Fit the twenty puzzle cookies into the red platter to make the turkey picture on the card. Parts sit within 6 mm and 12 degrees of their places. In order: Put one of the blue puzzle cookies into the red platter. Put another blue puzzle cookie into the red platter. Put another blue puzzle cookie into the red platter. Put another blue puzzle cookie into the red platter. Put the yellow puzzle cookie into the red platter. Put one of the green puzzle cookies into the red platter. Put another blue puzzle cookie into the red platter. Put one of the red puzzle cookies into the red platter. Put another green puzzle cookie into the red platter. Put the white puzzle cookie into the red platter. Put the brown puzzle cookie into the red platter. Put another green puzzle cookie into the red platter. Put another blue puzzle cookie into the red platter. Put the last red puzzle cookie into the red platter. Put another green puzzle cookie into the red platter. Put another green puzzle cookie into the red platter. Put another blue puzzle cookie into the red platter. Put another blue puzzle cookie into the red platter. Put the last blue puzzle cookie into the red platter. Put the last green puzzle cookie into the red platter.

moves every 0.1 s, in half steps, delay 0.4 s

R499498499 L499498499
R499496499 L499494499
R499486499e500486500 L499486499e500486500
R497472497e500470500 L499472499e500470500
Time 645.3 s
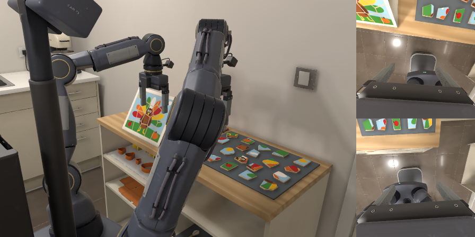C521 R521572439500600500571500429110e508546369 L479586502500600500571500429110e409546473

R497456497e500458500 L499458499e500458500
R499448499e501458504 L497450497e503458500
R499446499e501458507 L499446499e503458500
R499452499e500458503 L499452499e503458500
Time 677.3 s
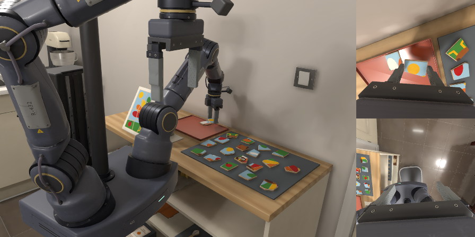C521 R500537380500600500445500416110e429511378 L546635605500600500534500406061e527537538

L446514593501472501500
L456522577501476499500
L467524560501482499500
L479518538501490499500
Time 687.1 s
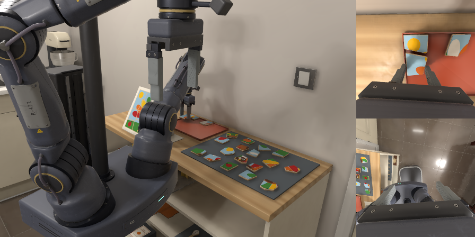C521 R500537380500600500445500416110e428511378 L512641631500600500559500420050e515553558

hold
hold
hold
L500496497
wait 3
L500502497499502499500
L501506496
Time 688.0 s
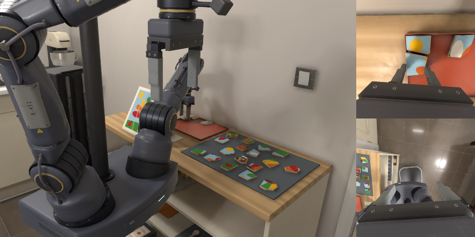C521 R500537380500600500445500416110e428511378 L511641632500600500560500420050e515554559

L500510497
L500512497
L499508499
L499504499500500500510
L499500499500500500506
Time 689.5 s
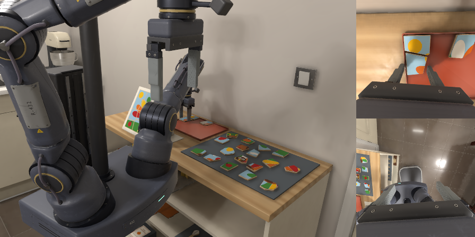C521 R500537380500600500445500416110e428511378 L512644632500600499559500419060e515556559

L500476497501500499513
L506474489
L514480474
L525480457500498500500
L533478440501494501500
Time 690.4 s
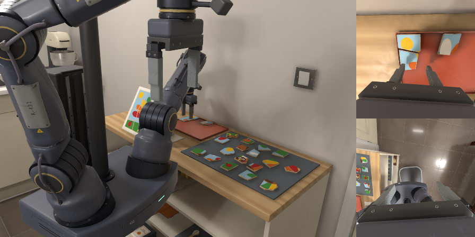C521 R500537380500600500445500416110e428511378 L516638625501600500560500420056e517549555

L558498400500492500500
L559498399500492500500
L557498402499492499500
L559500399499492499500
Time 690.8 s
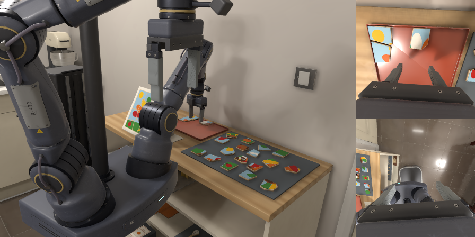C521 R500537380500600500445500416110e428511378 L529636604500600500564501423069e522534539

L559506399499492501500
L558512403499494501500
L547518420499494499500
L537522436e517500477
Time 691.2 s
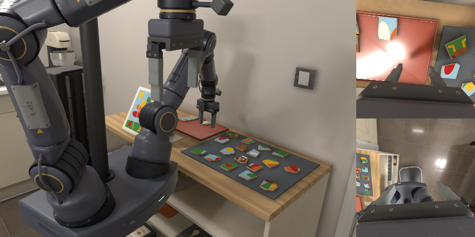C521 R500537380500600500445500416110e429511378 L540636586500600501568500427069e522528530

L522518457500496500500
L512512473
L504504490
hold
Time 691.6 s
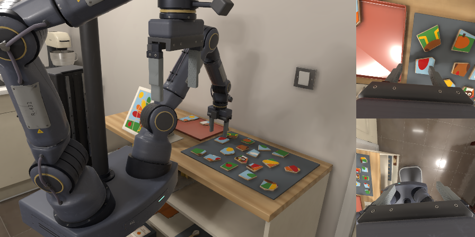C521 R500537380500600500445500416110e429511378 L552640566500600500572500430069e524524521

hold
hold
hold
hold
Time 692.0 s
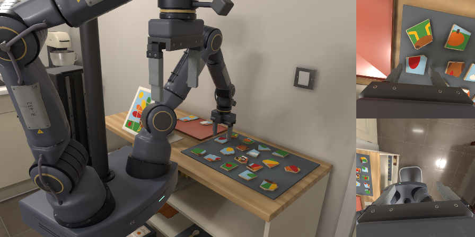C521 R500537380500600500445500416110e429511378 L554642563500600500573501431069e526524519

hold
hold
L497508500
L497516500500500500482
L497514500
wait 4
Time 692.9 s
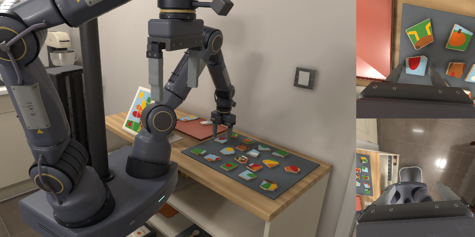C521 R500537380500600500445500416110e429511378 L554644563500600500572500431069e527525520

hold
L497498500499500499495
hold
hold
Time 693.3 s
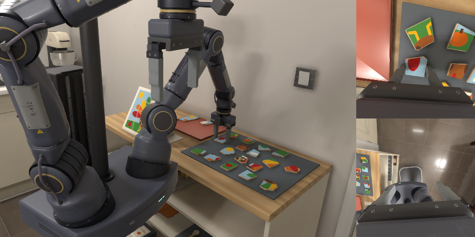C521 R500537380500600500445500416110e429511378 L554644563500600500572501431056e527526520

hold
L499486499
L497474500500502500500
L489472509501508499500
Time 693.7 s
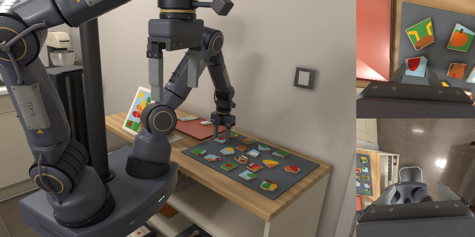C521 R500537380500600500445500416110e429511378 L554644563500600500572500431055e527526520

L479474519500516500500
L465474536500528500500
L454472553500538500500
L439476569500550500500
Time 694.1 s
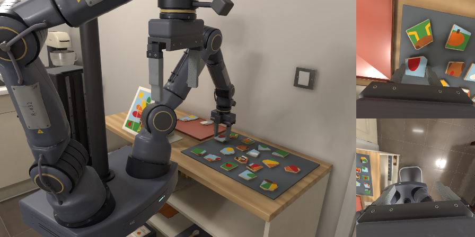C521 R500537380500600500445500416110e429511378 L554641563500600500572500430055e526524520

L429486579500560500500
L425494583501564501500
L425498586503566500500
L423498587501566499500
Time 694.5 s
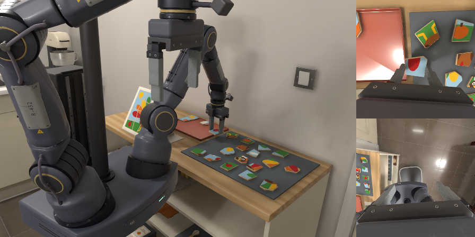C521 R500537380500600500445500416110e429511378 L546636572500600500554500416055e521522521

L423498587500566500500
L425498583500566500500
L422500586500568500500
L423504584501566499500
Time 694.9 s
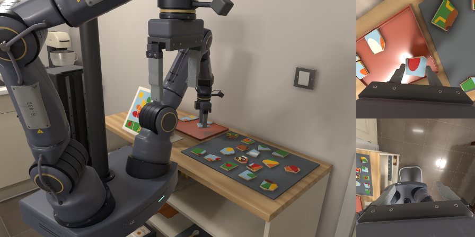C521 R500537380500600500445500416110e429511378 L531635589500600500511500401055e519525529

L426510582503564500500
L437518570503554500500
L454524553500542500500
L468522533500528500500
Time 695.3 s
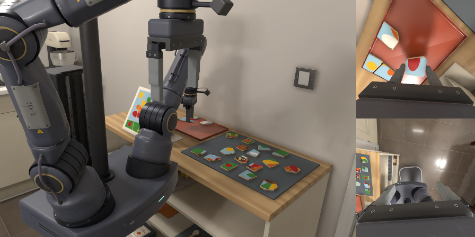C521 R500537380500600500445500416110e429511378 L515635607500600499465499406055e515532541

L479516521501518501500
L490506507
hold
L499498499
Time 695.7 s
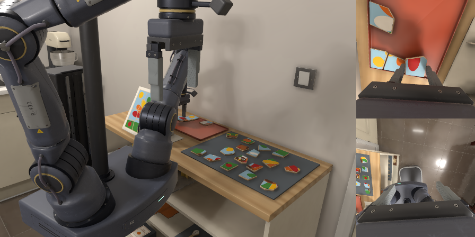C521 R500537380500600500445500416110e429511378 L504640621500600499434500425055e509541552

hold
hold
L500500497
L500504497
L500508497
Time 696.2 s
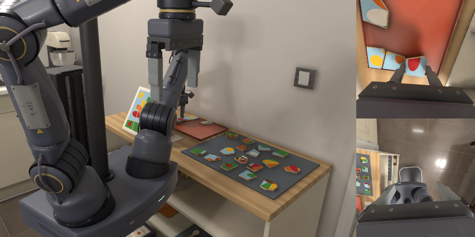C521 R500537380500600500445500416110e429511378 L502641623500600500430500428055e508544555

L499510499499500499500
L499508499
L499504499500500500510
L500500500501500499506
L499498499
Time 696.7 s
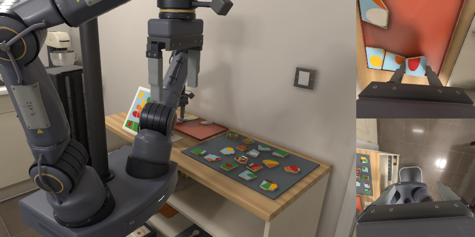C521 R500537380500600500445500416110e429511378 L502642623500600500430500428055e508544555

L499498499500500500500
hold
hold
hold
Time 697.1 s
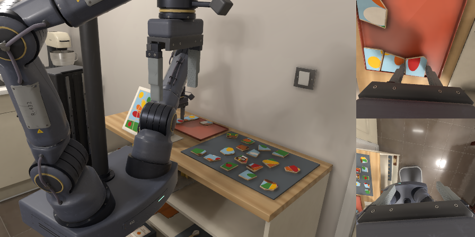C521 R500537380500600500445500416110e429511378 L502644623500600500430500428055e508545556

hold
hold
hold
L500498497
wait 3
L499486499
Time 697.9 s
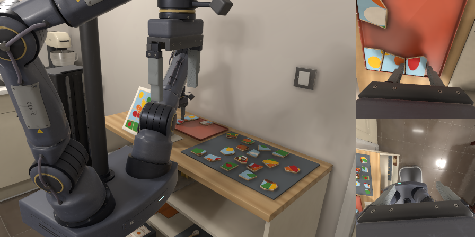C521 R500537380500600500445500416110e429511378 L502644623500600500430500428061e508545556

L500476497500500500506
L507472487500492500500
L521478473500482500500
L536478454500470500500
L550478437500458500500
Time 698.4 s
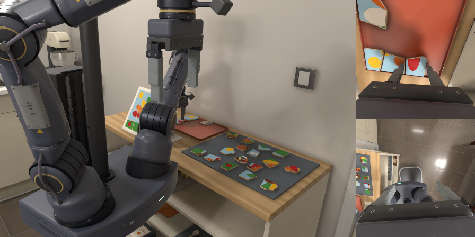C521 R500537380500600500445500416110e429511378 L502643623500600500430500428061e508544555

L567484417500446500500
L578492406500436500500
L585496396500430500500
L585498396500428500500
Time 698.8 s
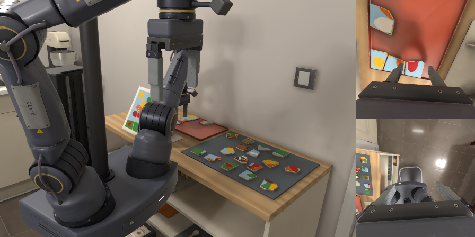C521 R500537380500600500445500416110e429511378 L506638618500600500439500421067e510539551

L582498398500430500500
L585498396499430499500
L582498398499430499500
L582498398500430500500
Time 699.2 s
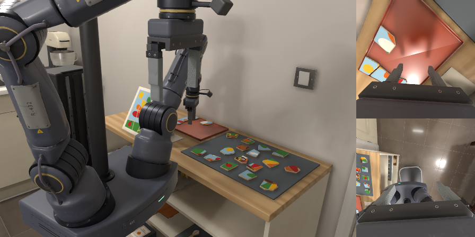C521 R500537380500600500445500416110e429511378 L522636599500600500479500402067e516529537

L585498396500428500500
L583498397499430499500
L583498397499428499500
L583500397497430500500
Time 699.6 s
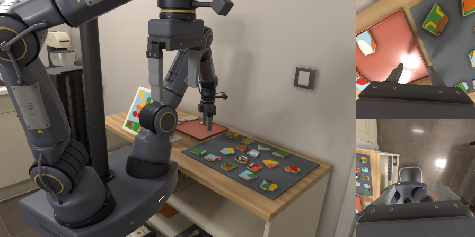C521 R500537380500600500445500416110e429511378 L540636578500600501528500404067e519523525

L585498396499428499500
L583498397500430500500
L583498397500430500500
L582500398500430500500e547516434
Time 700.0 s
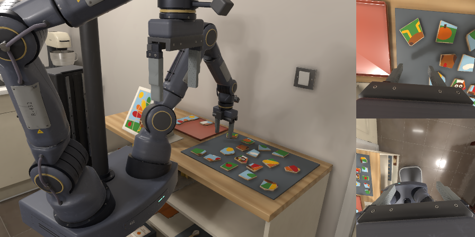C521 R500537380500600500445500416110e429511378 L557636557500600501571500429067e521520516

L582502398499428499500
L581506400499430499500
L567516417499442499500
L553524434501454499500
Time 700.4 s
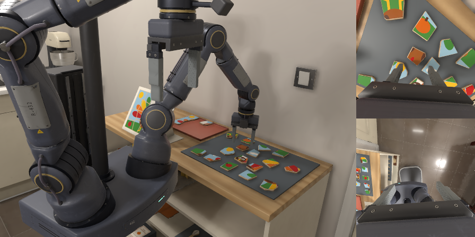C521 R500537380500600500445500416110e429511378 L576636535499600501596501473067e529522506

L533522457501470499500
L518516476499482499500
L507508490499492499500
hold
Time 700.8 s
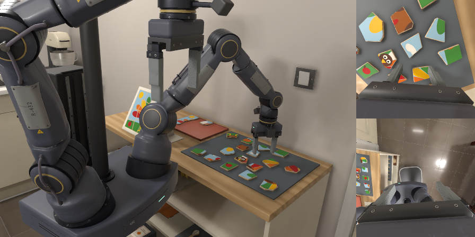C521 R500537380500600500445500416110e428511378 L592638515499600500598501520067e539527492

hold
hold
hold
hold
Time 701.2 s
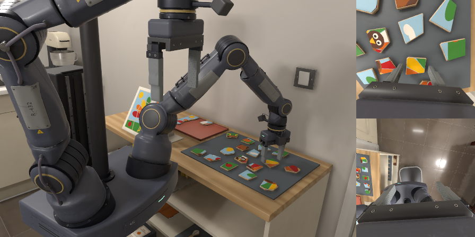C521 R500537380500600500445500416110e428511378 L597642509499600500594500535067e543531487

L497496503
hold
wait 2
L497508500
L497516500500500500483
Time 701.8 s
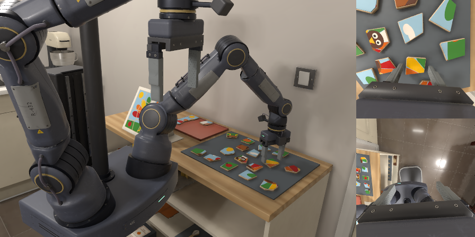C521 R500537380500600500445500416110e428511378 L597642509500600500594500535067e543531487

L497514500
hold
hold
hold
hold
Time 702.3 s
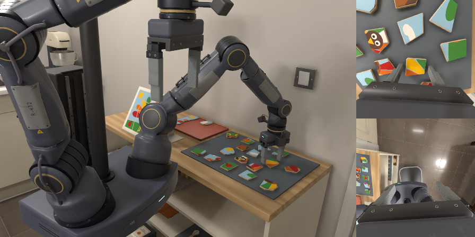C521 R500537380500600500445500416110e428511378 L597644509500600500594500535067e544532487

hold
L497498500500500500495
hold
hold
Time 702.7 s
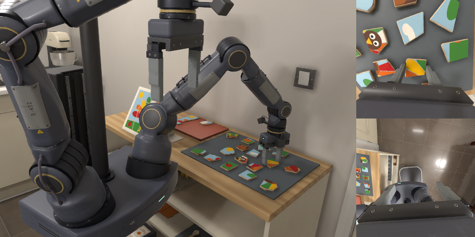C521 R500537380500600500445500416110e428511378 L597644509500600500594500535054e544532487

L499486499
L497474500
L493470510500502500500
L483476523500506500500
L472476540500514500500
L461474554500520500500
L450476571500524500500
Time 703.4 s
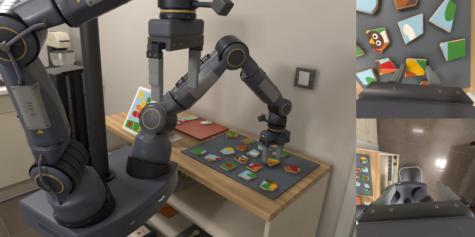C521 R500537380500600500445500416110e428511378 L597641509500600500594500535054e543531487

L440482587500530500500
L436490594500532500500
L436496591500532500500
L438498590500532500500
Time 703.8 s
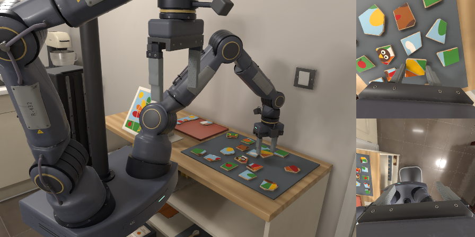C521 R500537380500600500445500416110e428511378 L591637518500600500597500524054e539527492

L436498594500532500500
L436498594500532500500
L436498591500532500500
L436498594501534499500
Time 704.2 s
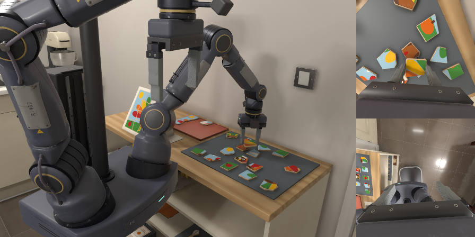C521 R500537380500600500445500416110e428511378 L579635537500600500600500501054e532523503

L438498593503534500500
L438498593501532501500
L436498591500532500500
L435500593500534500500
